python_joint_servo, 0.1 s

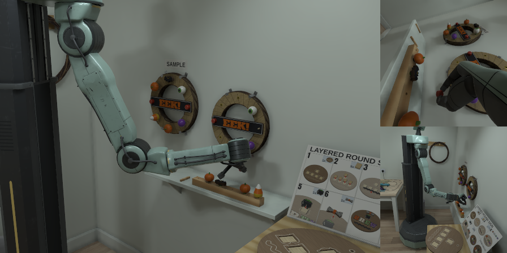R joints 1 17 84 70 -92 -120, 605 215 109, 43 57 -70, -49 80 35, 6, tips 19 38 149, 21 72 150, 8 54 75, -14 51 67. Torso joints 553. Camera 500 -1134 566, -7 97 -22, 100 7 1
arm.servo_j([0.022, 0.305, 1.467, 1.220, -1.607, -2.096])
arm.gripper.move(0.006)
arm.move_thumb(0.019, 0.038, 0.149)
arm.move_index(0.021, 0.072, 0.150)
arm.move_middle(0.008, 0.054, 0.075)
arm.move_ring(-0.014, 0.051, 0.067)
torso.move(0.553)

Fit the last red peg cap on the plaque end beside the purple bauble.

arm.servo_j([0.061, 0.263, 1.475, 1.365, -1.535, -2.130])
arm.gripper.move(0.000)
arm.move_thumb(0.020, 0.046, 0.147)
arm.move_index(0.022, 0.064, 0.148)
arm.move_middle(0.008, 0.053, 0.076)
